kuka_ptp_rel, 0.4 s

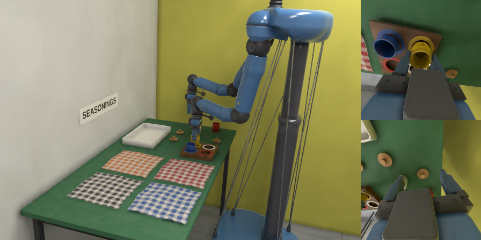R joints 16 20 81 0 -101 -16, 539 -347 939, 0 0 -100, 0 -100 0, 94. L joints -31 4 92 0 -96 31, 407 16 881, 0 0 -100, 0 -100 0, 53. Torso joints 804. Base. Camera -34 1864 1614, 27 -91 -31, -95 -29 4

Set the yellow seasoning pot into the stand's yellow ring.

R: PTP_REL {A1 0.03, A2 0.05, A3 -0.12, A4 0.02, A5 0.05, A6 -0.03}
L: PTP_REL {A1 -0.08, A2 0.24, A3 -1.41, A4 -0.01, A5 1.15, A6 0.08}
L: GRIP(46.6)
